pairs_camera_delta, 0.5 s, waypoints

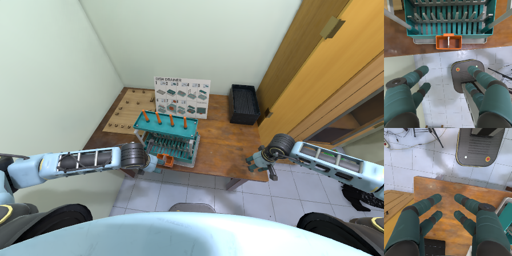R 307 187 625, 0 56 83, -100 5 -3, 22, tips 19 -19 131, 19 19 131, -19 19 131, -19 -19 131. L -184 176 601, 0 40 92, 97 20 -9, 70, tips 19 43 131, 19 -43 131, -19 -42 131, -19 43 131. Base. Camera 830, 0 -57 -82

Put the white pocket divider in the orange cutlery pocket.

done
